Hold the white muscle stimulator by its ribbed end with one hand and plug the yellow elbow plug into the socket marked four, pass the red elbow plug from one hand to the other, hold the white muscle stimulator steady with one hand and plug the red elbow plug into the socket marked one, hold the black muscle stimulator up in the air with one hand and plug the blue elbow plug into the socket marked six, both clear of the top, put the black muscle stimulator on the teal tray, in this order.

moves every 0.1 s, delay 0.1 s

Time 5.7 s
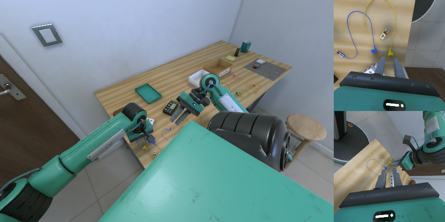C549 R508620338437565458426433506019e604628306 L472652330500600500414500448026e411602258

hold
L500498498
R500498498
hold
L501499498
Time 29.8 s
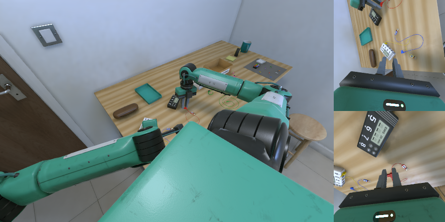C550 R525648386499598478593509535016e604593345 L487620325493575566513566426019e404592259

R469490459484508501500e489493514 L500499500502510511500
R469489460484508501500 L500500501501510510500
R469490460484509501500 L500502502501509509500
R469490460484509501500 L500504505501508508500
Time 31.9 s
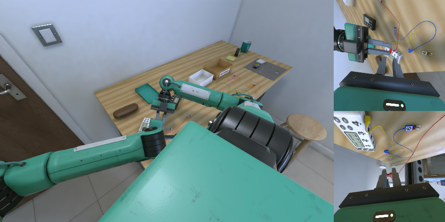C550 R490638342480568429598521492016e588611348 L487630335490570570480568429019e406585262

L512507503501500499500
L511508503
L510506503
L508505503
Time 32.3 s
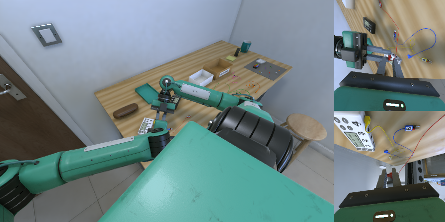C550 R490638342480568429598521493016e588611348 L492633337491570571481569430019e410588264

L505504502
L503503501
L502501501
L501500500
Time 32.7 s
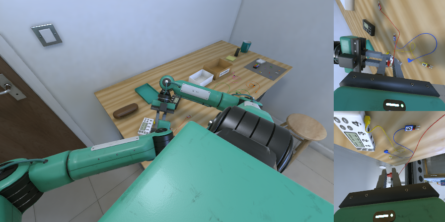C550 R490638342480568429598521493016e588611348 L494635339491570571481569430019e413589265

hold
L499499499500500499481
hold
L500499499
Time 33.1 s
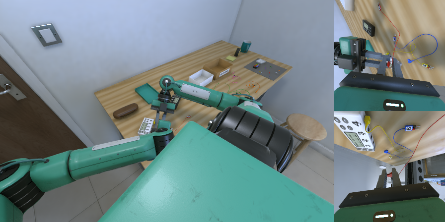C550 R490638342480568429597521492016e588611348 L494636339491570571481569430008e413589265

hold
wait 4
R500499498500500500511
hold
hold
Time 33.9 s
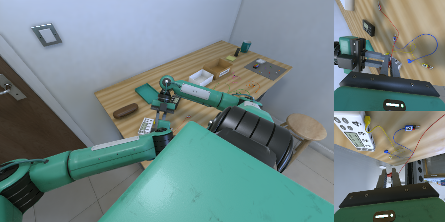C550 R490638342480568429598521492024e588611348 L494636339492570571481569430007e413589265

hold
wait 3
R501497502
R501496506 L500499498
R501495510500499501500 L500499498499500501500
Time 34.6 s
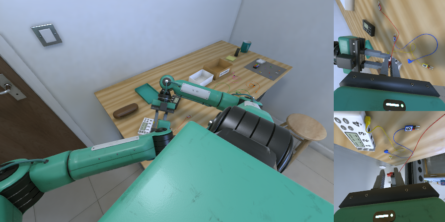C550 R490638343480568429598521492027e588611348 L494636339492570571481569430007e413589265

R502495513501498502540 L499500498498501501500
R501495512502496505540e498492507 L498500498497502500500
R499496509502493508540e498489509 L497501498496503500500
R497498505503490510540e496495506 L496501498495503501500
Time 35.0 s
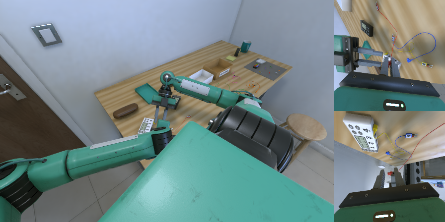C550 R491636349480568429596527498027e587609350 L493636339492573568479566428007e412588265

R497500503503489512540 L496501497494503501500
R496500501503489513540 L496502497494504500500
R496500501504488513530 L495502498494504500500
R496500501504488513500e496497505 L495501498493503501500
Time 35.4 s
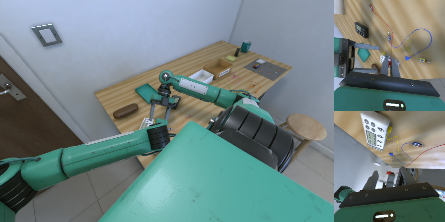C550 R489636350479567429589543515075e585609351 L492638338496578562475559423007e410586265

R496500501503488514500e498494506 L496501497493503501500
R496500502503488514500 L496501497494504501500
R496500502504489513500 L495502497494504501500
R496500501504489513500 L496502497494504500500
